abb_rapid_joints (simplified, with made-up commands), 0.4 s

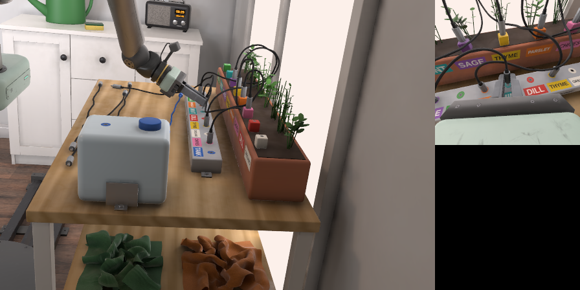R joints 23 57 40 120 -154 62 141, 647 46 73, 87 -14 -48, -16 -99 1, 12. Torso joints 517. Base. Camera 540 -1276 470, 12 92 -37, 99 -9 10
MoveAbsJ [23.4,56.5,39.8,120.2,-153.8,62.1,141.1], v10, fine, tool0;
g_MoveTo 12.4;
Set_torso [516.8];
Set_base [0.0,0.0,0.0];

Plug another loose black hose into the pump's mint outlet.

MoveAbsJ [20.3,60.2,38.9,119.3,-154.6,73.2,144.6], v40, fine, tool0;
g_MoveTo 0.0;
Set_base [0.0,-0.2,0.0];
